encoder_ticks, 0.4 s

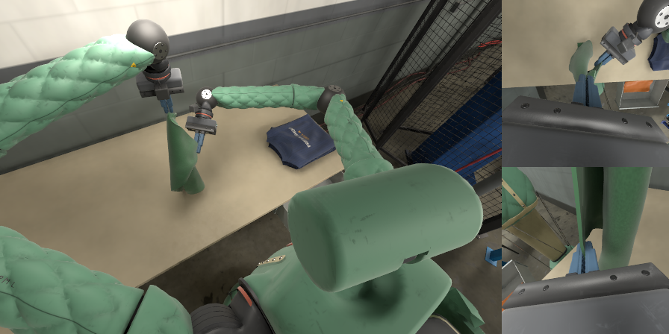R joints 82 36 -87 100 144 -76 -83, 651 23 1126, -66 58 -47, 66 75 0, 3. L joints 114 39 -91 113 -72 93 -122, 674 82 1336, 8 -4 -100, -28 -96 1, 2. Torso joints 757. Base. Camera 110 204 1828, 43 -37 -82, -54 -83 9
2980,2459,1055,3189,3686,1186,1101,3,3341,2497,1017,3329,1229,3101,654,2,757,0,0,2048

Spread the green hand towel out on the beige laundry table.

3010,2501,1048,3198,3659,1216,1142,0,3351,2494,1001,3309,1222,3100,780,0,757,0,0,2048
